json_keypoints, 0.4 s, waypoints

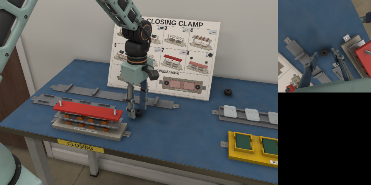R 516 -35 33, 0 0 -100, -100 1 0, 52. Base. Camera -45 -455 549, 68 50 -54, 59 -81 0
{"arm": {"points": [516.1, -34.6, 153.0, 551.6, -35.1, 32.8, 479.4, -34.3, 33.1]}, "base": [0.0, 0.0, 0.000]}

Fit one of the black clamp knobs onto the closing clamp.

{"arm": {"points": [515.8, -34.6, 149.0, 551.6, -35.1, 28.9, 479.4, -34.3, 29.1]}, "base": [0.1, -0.1, 0.000]}
